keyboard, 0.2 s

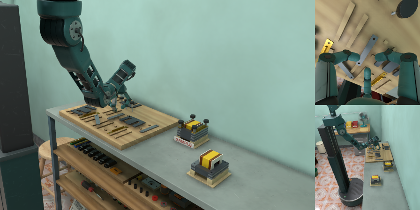R -180 593 1437, 1 100 0, 80 0 -60, 40, tips 0 -28 137, 25 14 136, -24 14 137. Base. Camera 665, 2 36 93, 100 -5 0

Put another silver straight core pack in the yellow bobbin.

> z2
